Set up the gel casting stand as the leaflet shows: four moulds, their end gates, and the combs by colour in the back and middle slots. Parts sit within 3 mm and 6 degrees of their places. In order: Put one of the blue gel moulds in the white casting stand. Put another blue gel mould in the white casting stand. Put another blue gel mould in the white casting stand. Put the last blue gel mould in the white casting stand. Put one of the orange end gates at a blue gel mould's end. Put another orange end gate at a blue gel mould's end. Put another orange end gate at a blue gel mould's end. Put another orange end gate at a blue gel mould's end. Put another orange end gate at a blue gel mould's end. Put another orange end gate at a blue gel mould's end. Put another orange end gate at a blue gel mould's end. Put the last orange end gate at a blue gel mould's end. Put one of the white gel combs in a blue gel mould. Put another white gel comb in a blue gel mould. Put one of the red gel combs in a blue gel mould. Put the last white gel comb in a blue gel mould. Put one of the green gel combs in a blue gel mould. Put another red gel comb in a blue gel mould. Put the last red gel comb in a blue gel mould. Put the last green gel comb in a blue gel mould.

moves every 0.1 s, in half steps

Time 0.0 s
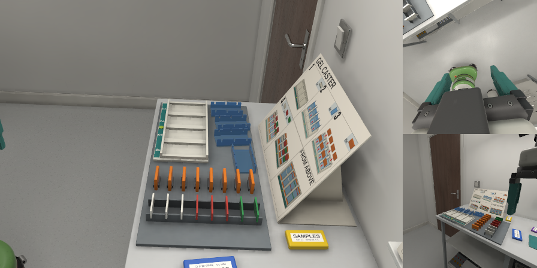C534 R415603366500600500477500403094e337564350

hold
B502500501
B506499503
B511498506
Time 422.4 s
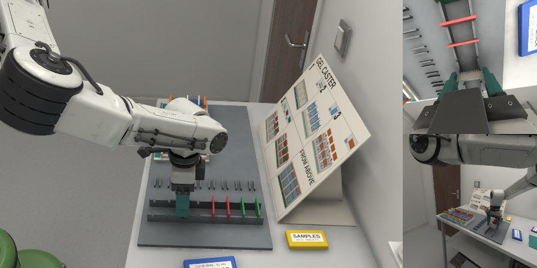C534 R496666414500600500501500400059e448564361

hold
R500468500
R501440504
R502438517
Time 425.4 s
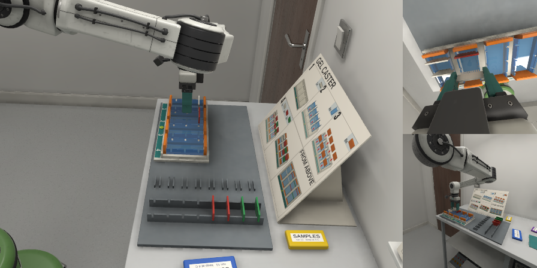C534 R493657512500600500501500400059e500575433

R500514502
R498528501498498500500
R496534501
R498528501
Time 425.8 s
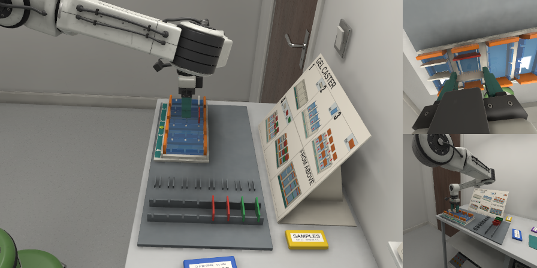C534 R493662512500600499502499400059e499577434

R498520500
R500510500
R502504499
R504504499
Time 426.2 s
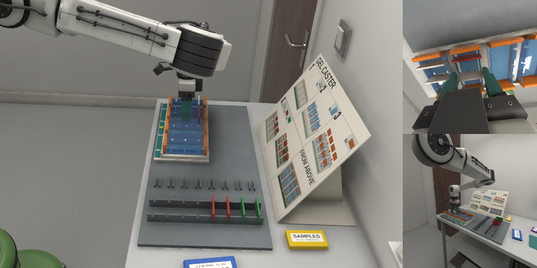C534 R493664512500600499502499400059e499579434

R502506500
R500510500
R498510500
R498508500
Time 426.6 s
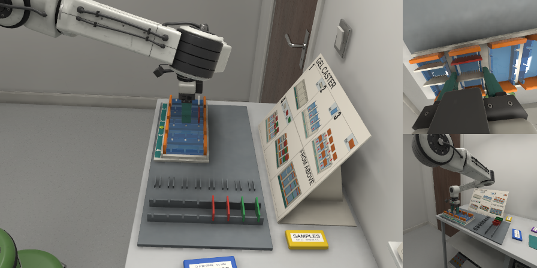C534 R493666512500600499502499400059e499580435

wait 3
R500500500500500500510
R500500500500500500507
hold
hold
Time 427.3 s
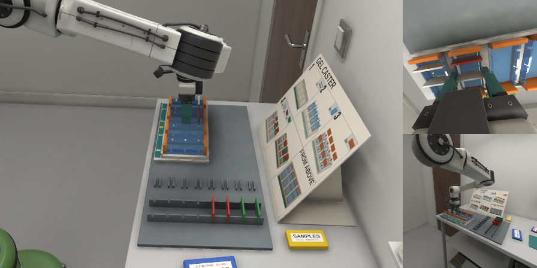C534 R493667512501600499502499400065e499580435

hold
hold
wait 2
R500462500
R501430496500500500506
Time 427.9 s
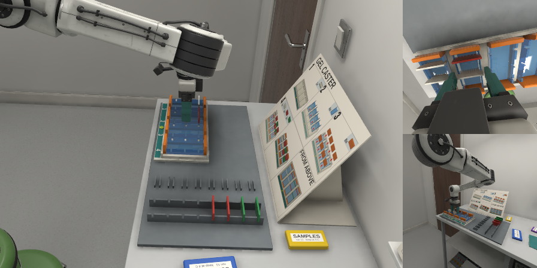C534 R493664512500600499502499400066e499579435

R508436477
R516468453
R528490424e485490422
R535496404
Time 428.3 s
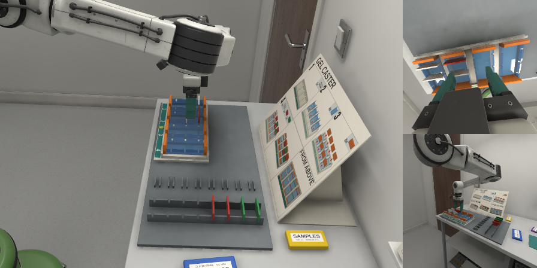C534 R497655503501600499502499400072e499572425

R537500394
R537498394
R540500393
R540500393500502500500
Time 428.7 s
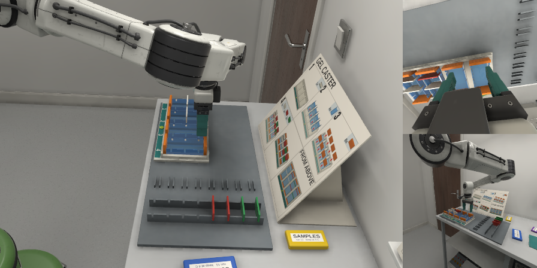C534 R505655481501600499502499400072e492569405

R538500392
R540498393e451494426
R540498393500500500500e449496431
R540500393
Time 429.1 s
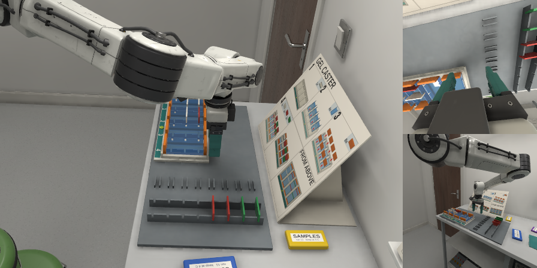C534 R515655456500600500501500400072e482567389

R540500393
R540500393
R537500394
R538500392
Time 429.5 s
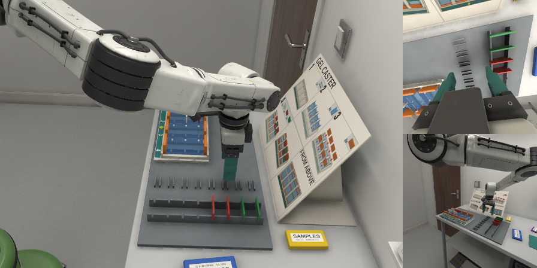C534 R523656434500600500501500400072e473565378

R537504394
R538512398
R528528424
R516538454500500500500
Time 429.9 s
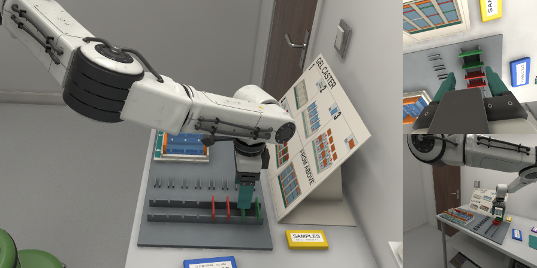C534 R530659416500600500501500400072e468567373

R507528481
hold
hold
hold
hold
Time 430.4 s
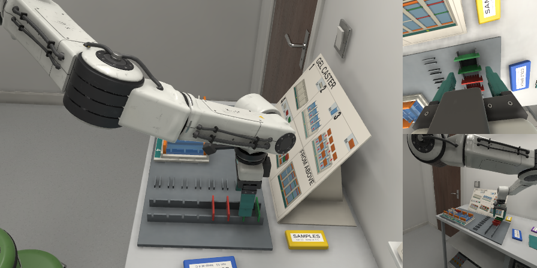C534 R531662415500600500501500400072e467569374

R502520500
R502538500
R502540500
R500528500500498500500
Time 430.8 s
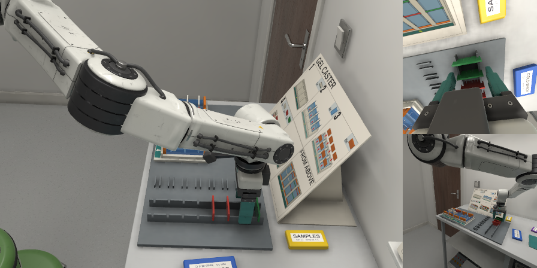C534 R531668415500600500501500400072e468573375

hold
R500504502
hold
R500500500500500500477
hold
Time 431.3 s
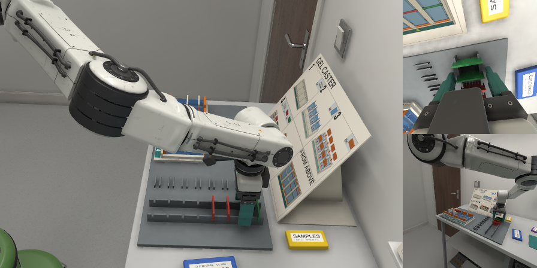C534 R531670415500600500502500400072e468574376

hold
hold
hold
hold
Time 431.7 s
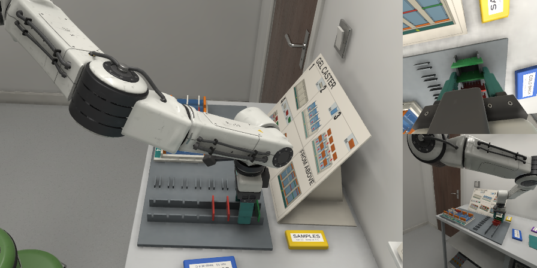C534 R531670415500600500502500400059e468574376

hold
hold
R500494500
R500490500
R500488500
R500486500
hold
hold
hold
hold
hold
hold
hold
hold
R500488500
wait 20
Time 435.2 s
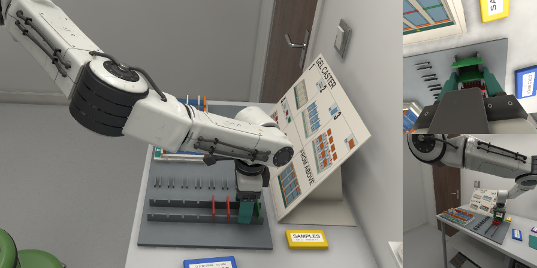C534 R531669415500600500502500400059e468574376

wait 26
R500486500
hold
hold
hold
hold
hold
hold
hold
hold
hold
hold
hold
hold
hold
hold
hold
hold
hold
hold
hold
hold
hold
hold
hold
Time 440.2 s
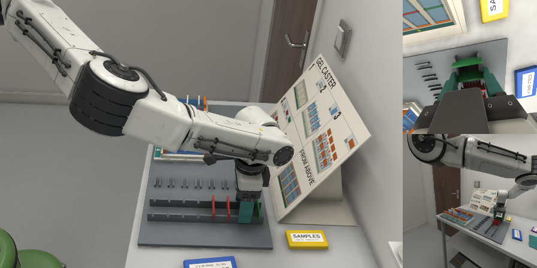C534 R531669415500600500502500400059e468574376

hold
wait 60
R498486500
hold
R500488500
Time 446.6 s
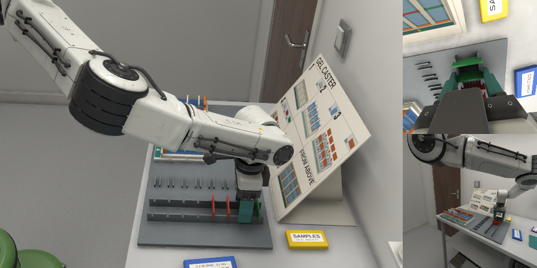C534 R531669415500600500502500400059e468573375

hold
hold
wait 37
R498486500
hold
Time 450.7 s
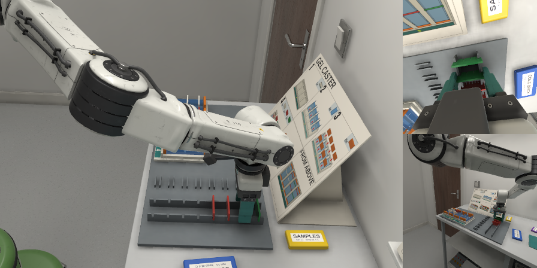C534 R531669415500600500502500400059e468574375

hold
R500490500
hold
hold
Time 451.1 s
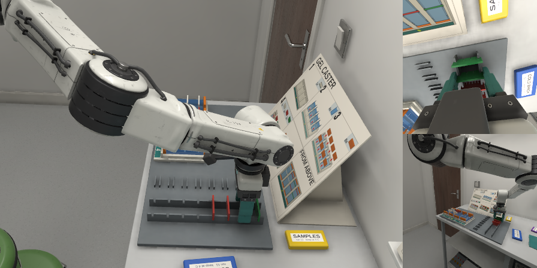C534 R531669415500600500502500400059e468574375

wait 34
R500486500
hold
hold
hold
hold
hold
hold
hold
hold
hold
hold
hold
hold
hold
hold
hold
hold
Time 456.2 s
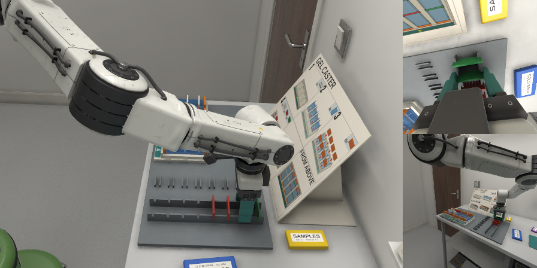C534 R531669415500600500502500400059e468573375

hold
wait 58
R498486500
hold
hold
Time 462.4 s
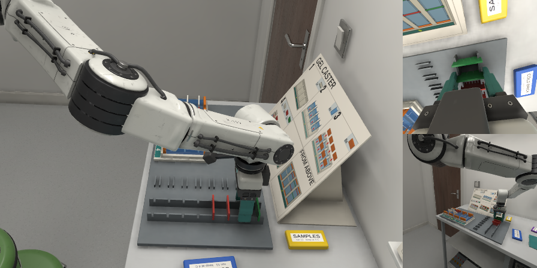C534 R531668415500600500502500400059e468573375

R500490500
hold
hold
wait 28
R500486500
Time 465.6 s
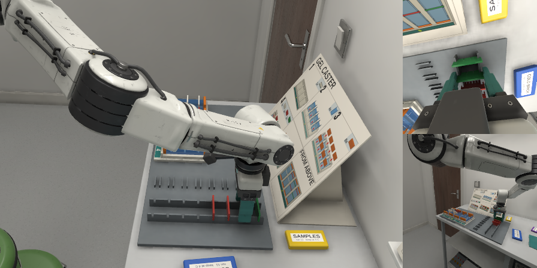C534 R531668415500600500502500400059e468573375

hold
hold
hold
hold
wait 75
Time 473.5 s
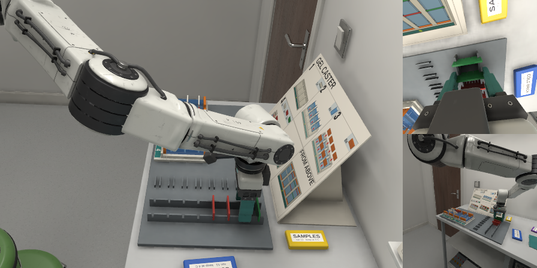C534 R531668415500600500502500400059e468573375

hold
hold
R498486500
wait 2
R500490500
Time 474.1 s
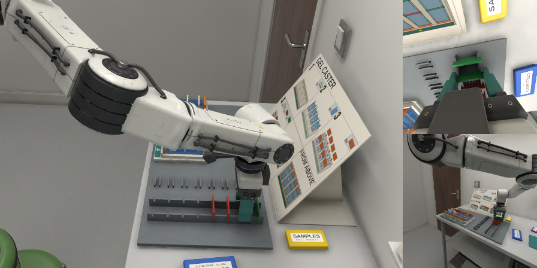C534 R531668415500600500502500400059e468573375

hold
hold
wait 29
R500486500
hold
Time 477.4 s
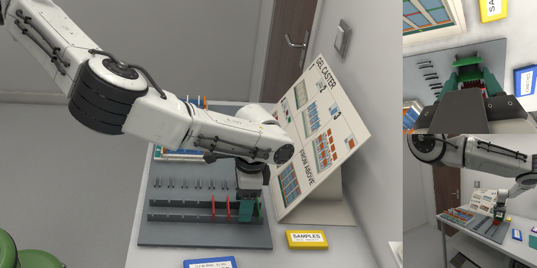C534 R531668415500600500502500400059e468573375

hold
hold
hold
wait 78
R498486500
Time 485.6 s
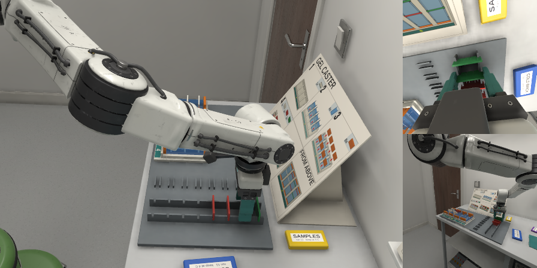C534 R531668415500600500502500400059e468573375

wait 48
R500488500
hold
hold
hold
hold
hold
hold
hold
hold
hold
hold
hold
hold
hold
hold
hold
hold
hold
hold
hold
hold
hold
hold
hold
hold
hold
hold
hold
hold
hold
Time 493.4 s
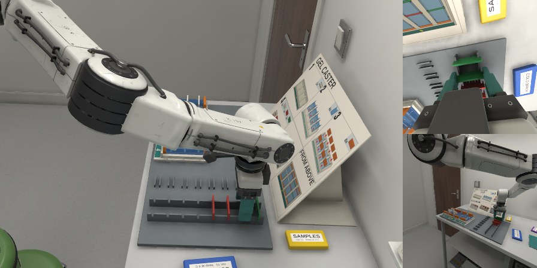C534 R531667415500600500502500400059e468573375

hold
hold
hold
hold
hold
hold
hold
hold
hold
hold
R500486500
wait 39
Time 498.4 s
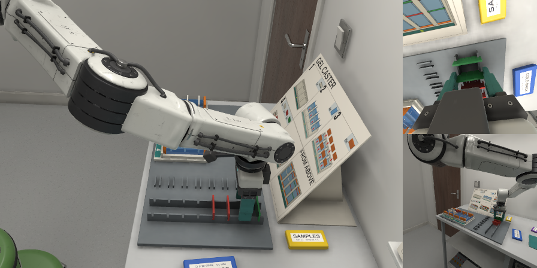C534 R531667415500600500502500400059e468572375

hold
hold
hold
hold
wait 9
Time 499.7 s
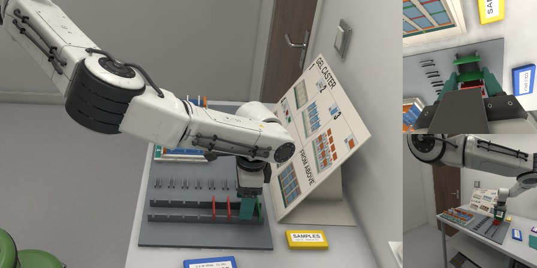C534 R531665415500600501502501400059e468572374

hold
hold
R498500500
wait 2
R500468500
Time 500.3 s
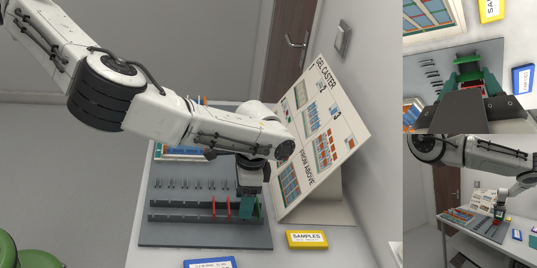C534 R531666415500600500502500400059e468572375

R499440504
R494438515
R485460533
R478476561e514490510
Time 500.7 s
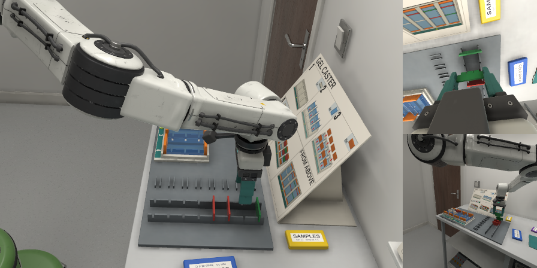C534 R530656417500600500502500400059e468565373

R472486584e522498518
R467494597
R466498599
R467500597
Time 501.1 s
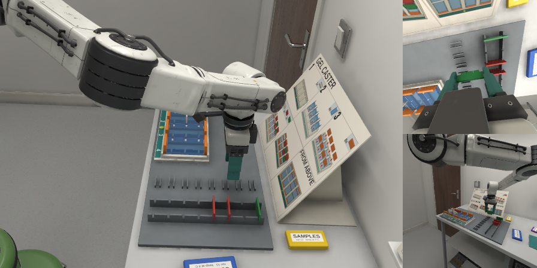C534 R523654436500600500502500400059e473564378

R467500597
R467498597
R467498597
R467498597
